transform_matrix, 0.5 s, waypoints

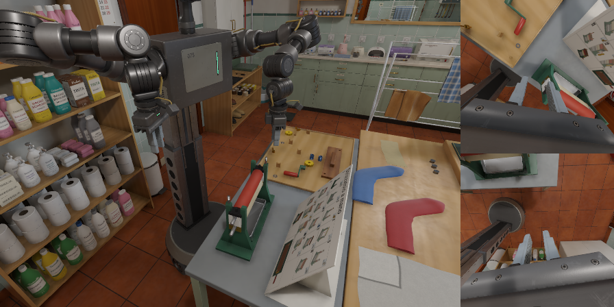R 349 -391 1230, 0 0 -100, 48 -88 0, 24. L 485 43 1113, 1 -1 -100, 70 -72 1, 38. Base. Camera 948 -690 1614, -58 60 -55, 73 69 -3
right matrix: 0.876 0.482 0.000 0.349 0.482 -0.876 -0.001 -0.391 0.000 0.001 -1.000 1.230; gripper: 0.024
left matrix: 0.717 0.697 0.007 0.485 0.697 -0.717 -0.008 0.043 0.000 0.011 -1.000 1.113; gripper: 0.038
base: 0.000 0.000 0.000

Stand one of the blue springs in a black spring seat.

right matrix: 0.881 0.474 0.000 0.349 0.474 -0.881 -0.003 -0.390 -0.002 0.003 -1.000 1.230
left matrix: 0.078 0.997 0.002 0.493 0.997 -0.078 -0.008 0.197 -0.007 0.003 -1.000 1.080
